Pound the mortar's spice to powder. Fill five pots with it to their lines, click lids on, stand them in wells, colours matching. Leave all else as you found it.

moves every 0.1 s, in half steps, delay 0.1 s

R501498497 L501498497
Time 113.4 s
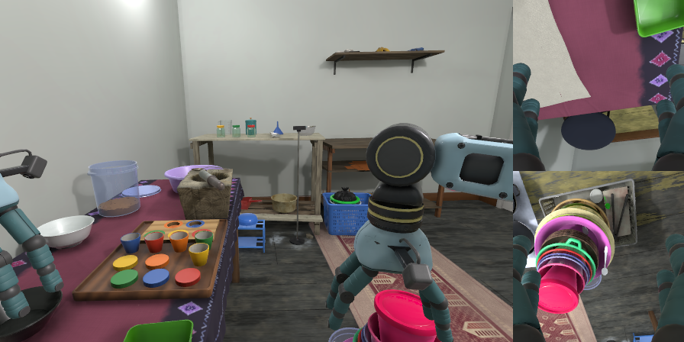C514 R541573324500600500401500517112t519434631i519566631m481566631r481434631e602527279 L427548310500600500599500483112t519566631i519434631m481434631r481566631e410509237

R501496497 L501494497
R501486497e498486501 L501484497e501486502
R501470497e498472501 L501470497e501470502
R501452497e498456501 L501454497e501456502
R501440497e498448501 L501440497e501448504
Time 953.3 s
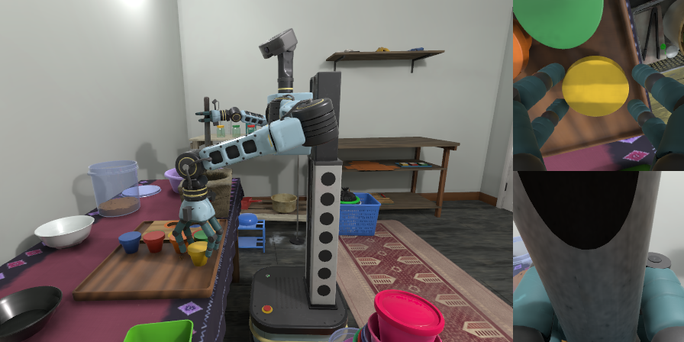C514 R416512614404505474474500596000t519512615i519483584m481480580r481510603e540526652 L460590405500600500594500466047t519531631i519468632m481468631r481531631e534512401

Lt500499500i500502500m500505500r500495500
Lt500496499i500508498m500507498r500494498
Lt500492498i500515496m500514497r500487497
Lt500488497i500520495m500518495r500483495
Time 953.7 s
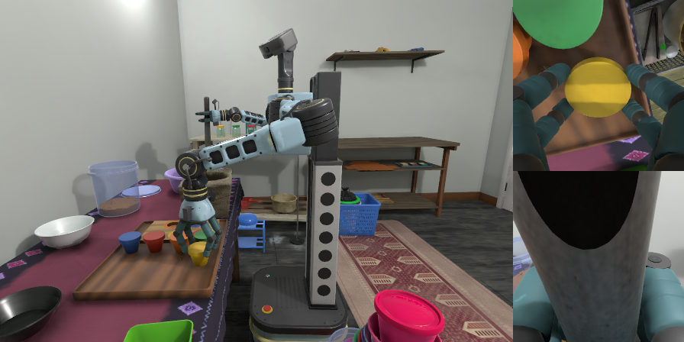C514 R416512614404505474474500596000t519512615i519483584m481480580r481510603e540526652 L460590405500600500594500466045t519530631i519469631m481470631r481530631e534512401

Li500518495
Lr500483496
hold
hold
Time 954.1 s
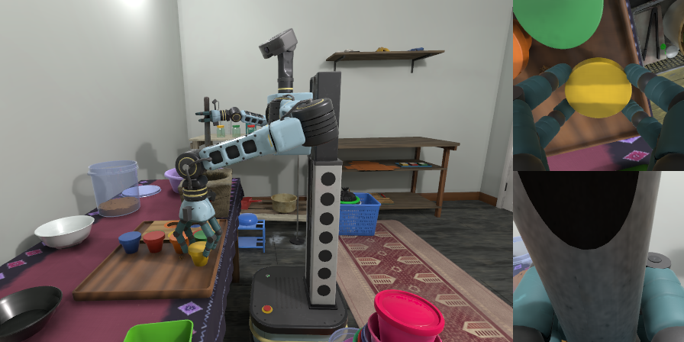C514 R416512614404505474474500596000t519512615i519483584m481480580r481510603e540526652 L460590405500600500594500466043t519529631i519470631m481471631r481530631e534512401

hold
hold
hold
L502490499
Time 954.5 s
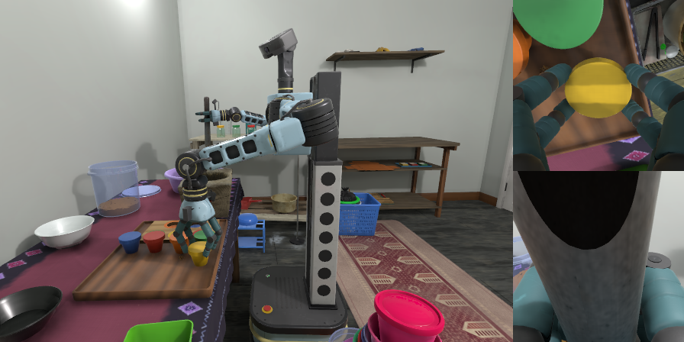C514 R416512614404505474474500596000t519512615i519483584m481480580r481510603e540526652 L460590405500600500594500466043t519529631i519470631m481471631r481530631e534512401

L502472499
L502444499
L502414499
L495410510500508500500
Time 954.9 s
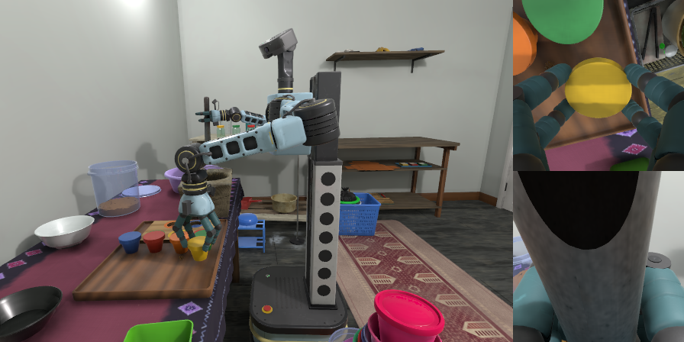C514 R416512613404505474474500596000t519512615i519483584m481480580r481510603e540526652 L460583405500600500594500466043t519529631i519470631m481471631r481530631e536512401

L481428531500522500500e482502497
L466458551500536500500
L457480562502544499500
L454492567502546499500
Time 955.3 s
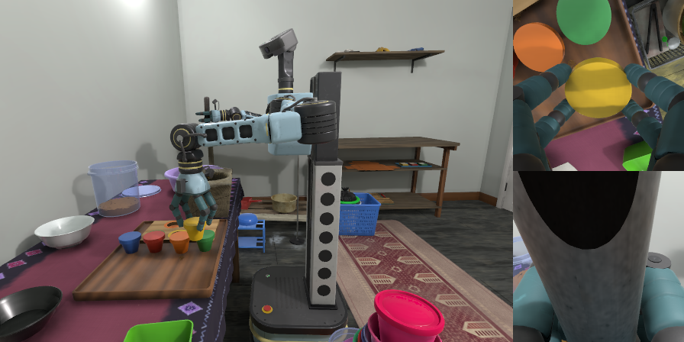C514 R416512614404505474474500596000t519512615i519483584m481480580r481510603e540526652 L455574412500600500587500451043t519529631i519470631m481471631r481530631e531512401

L455496569502548499500
L456498571500548500500
L454498572501548502500
L454500572501548502500
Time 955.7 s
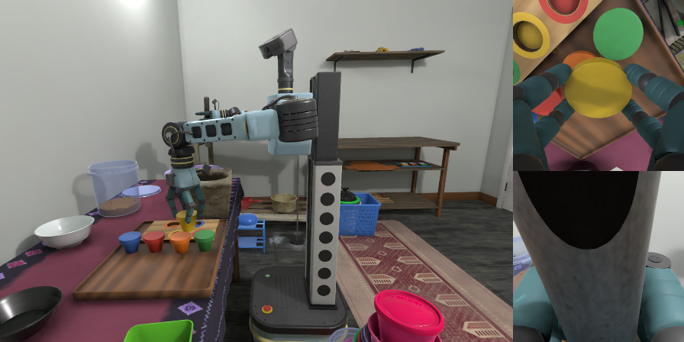C514 R416512614404505474474500596000t519512615i519483584m481480580r481510603e540526652 L448573424500600500571500430043t519529631i519470631m481471631r481530631e520510400

L453500570501548502500
L455500569500548500500
L455498569502548499500
L461510561502544499500
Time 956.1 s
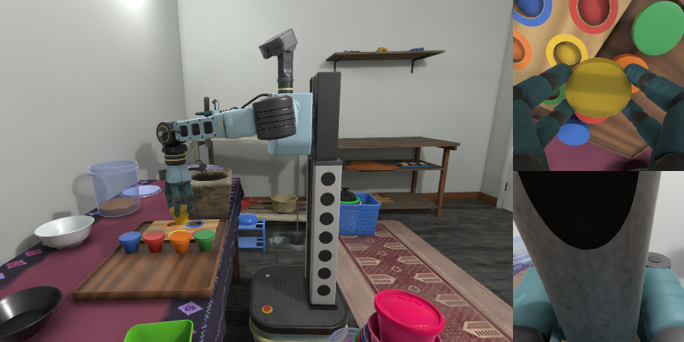C514 R416512614404505474474500596000t519512615i519483584m481480580r481510603e540526652 L439573436501600500549499413043t519529631i519470631m481471631r481530631e507509402

L471534547503534501500
L484556528501520502500e458502512
L494568513501510502500e471504509
L499564503e479504507
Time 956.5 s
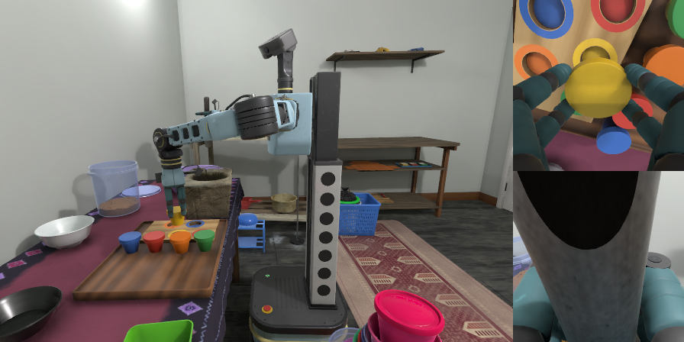C514 R416512614404505474474500596000t519512615i519483584m481480580r481510603e540526652 L435581442501600500535500406043t519529631i519470631m481471631r481530631e499509404

L502552499
L503538497
L503530497
L503522497
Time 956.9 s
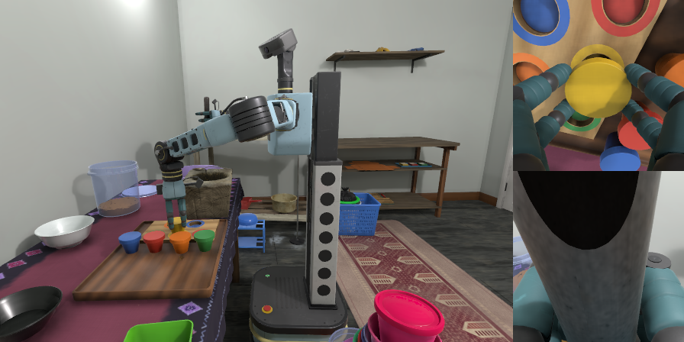C514 R416512614404505474474500596000t519512615i519483584m481480580r481510603e540526652 L435589442500600500535500406043t519529631i519470631m481471631r481530631e498510404

L504514499
hold
hold
hold
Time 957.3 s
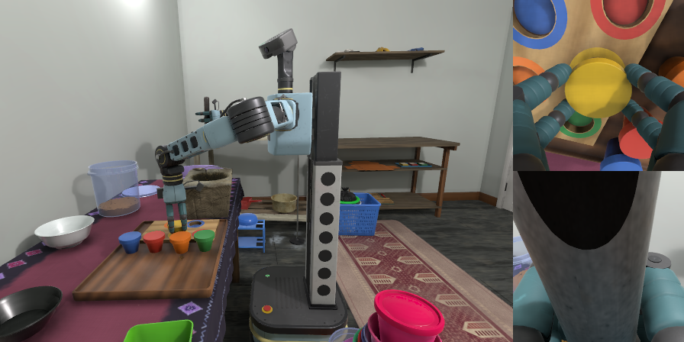C514 R416512614404505474474500596000t519512615i519483584m481480580r481510603e540526652 L435590442500600500535500406043t519529631i519470631m481471631r481530631e497510405

Li501516496m501515496r501484496
Lt500495499i500508499m500507499r500492499
Lt500501500i500499500m500499500r500501500
Lt500503500i500498500m500498500r500503500
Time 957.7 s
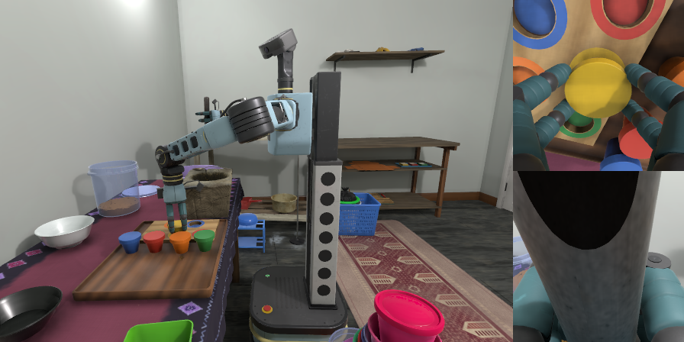C514 R416512614404505474474500596000t519512615i519483584m481480580r481510603e540526652 L435590442500600500535500406045t519530631i519469631m481470631r481530631e497510405

Lt500504500i500496500m500496500r500504500
Lt500507500i500493500m500493500r500507500
Lt500507500m500493500
Lt499504500i500496500m500495500r500504500
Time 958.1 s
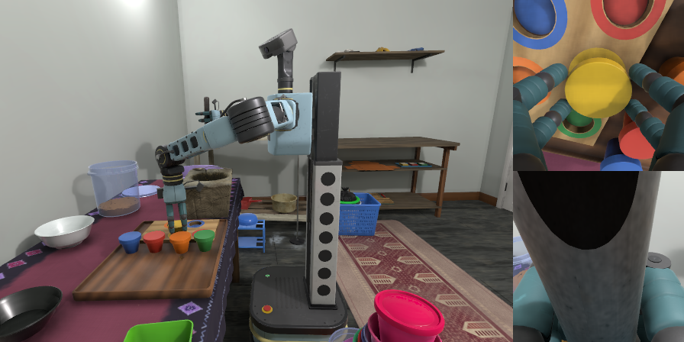C514 R416512614404505474474500596000t519512615i519483584m481480580r481510603e540526652 L435591442500600500535500406057t519536631i519463631m481464631r481536631e497510405

Li500499500m500498500
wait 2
L501476496
L496442493
L472430478
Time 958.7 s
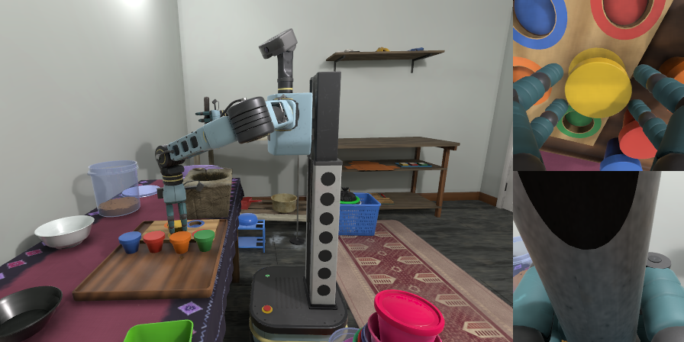C514 R416512614404505474474500596000t519512615i519483584m481480580r481510603e540526652 L435589442500600500535500406060t518538631i519462631m481462631r481537631e498510404

L439444454
L410468436
L394484425
L391490424
